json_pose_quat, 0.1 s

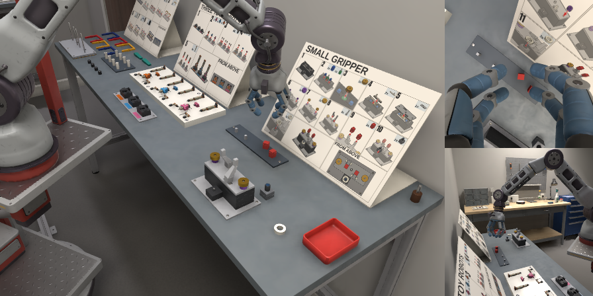R 773 402 137, -5 33 -94, 99 12 -1, 29, tips 18 -23 147, 18 23 147, -18 22 146, -18 -23 147. Camera 1029 -472 619, -34 75 -56, 91 41 0
{"arm": {"position": [0.773, 0.402, 0.137], "rotation": [0.129, -0.656, -0.736, -0.109], "gripper": 0.029, "thumb": [0.018, -0.023, 0.147], "index": [0.018, 0.023, 0.147], "middle": [-0.018, 0.022, 0.146], "ring": [-0.018, -0.023, 0.147]}}

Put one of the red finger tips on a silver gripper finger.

{"arm": {"position": [0.777, 0.411, 0.098], "rotation": [0.124, -0.702, -0.691, -0.123], "thumb": [0.018, -0.022, 0.147], "index": [0.018, 0.023, 0.146]}}
